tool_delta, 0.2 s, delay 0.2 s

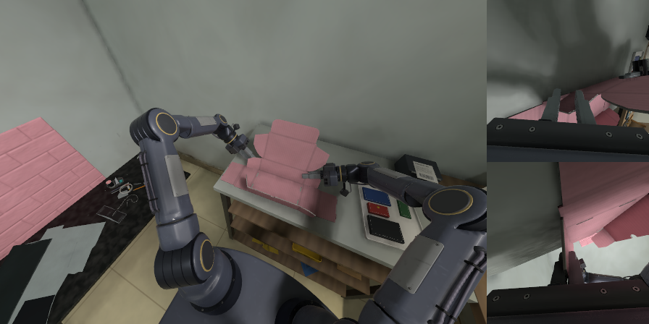R 270 571 431, -88 40 24, -38 -31 -87, 2. L 35 575 540, 66 71 -24, 65 -71 -28, 22. Base. Camera 619, 0 75 67, 100 0 0

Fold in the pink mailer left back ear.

R501500501500500500498 L455529506499524501501 B500500500
